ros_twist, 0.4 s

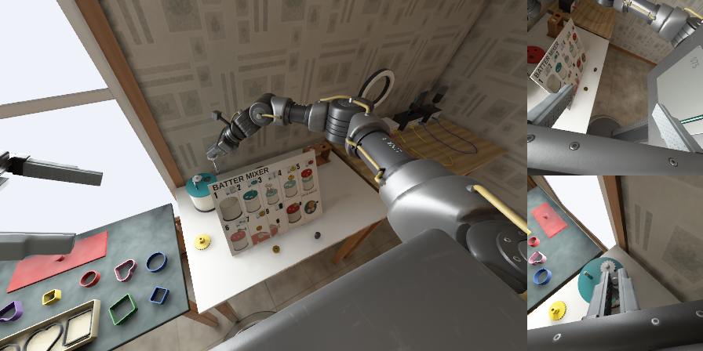R 718 -75 262, 37 65 -67, 87 -50 0, 11. L 329 120 550, -11 -82 -56, -98 -2 21, 110. Base. Camera 123 -32 740, 62 -27 -74, -41 -91 0

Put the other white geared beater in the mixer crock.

right_twist: {linear: {x: 0.002, y: 0.097, z: -0.029}, angular: {x: 0.00, y: 0.00, z: 0.00}}
right_gripper: {position: 0.000}
left_twist: {linear: {x: 0.000, y: 0.000, z: 0.000}, angular: {x: 0.00, y: 0.00, z: 0.00}}
left_gripper: {position: 0.110}
cmd_vel: {linear: {x: 0.000, y: 0.000}, angular: {z: 0.000}}
